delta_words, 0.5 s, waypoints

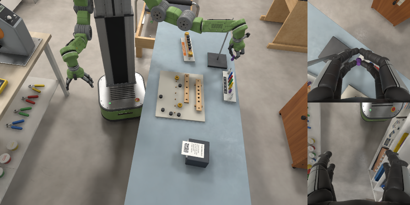R -404 1078 881, 0 100 -1, 98 0 18, 126, tips 18 -74 147, 18 74 147, -18 74 147, -18 -74 147. L 585 981 1098, 30 94 16, 48 -1 -88, 0, tips 18 7 146, 18 -6 146, -18 -11 147, -18 12 147. Base. Camera 1143, 4 82 58, 100 -5 0

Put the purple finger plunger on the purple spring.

R down 3 near 5 tipaway 0i500500500m500500500r500500500 L left 1 down 1 near 6 tipaway 0t500498499i500503499m500507497r500493498 B605466500
